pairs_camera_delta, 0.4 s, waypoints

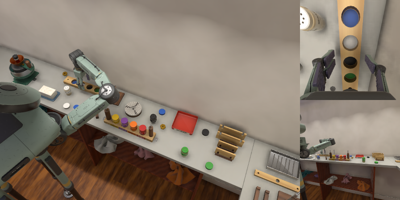R -445 -117 1790, 1 61 79, 41 -73 55, 78. Base. Camera 1405, -1 -60 -80

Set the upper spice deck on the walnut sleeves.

position x=-2 y=+0 z=+7 rotation rx=+0.3 ry=-0.1 rz=-0.3 | base forward=+0 left=+0 turn_left=+0.0
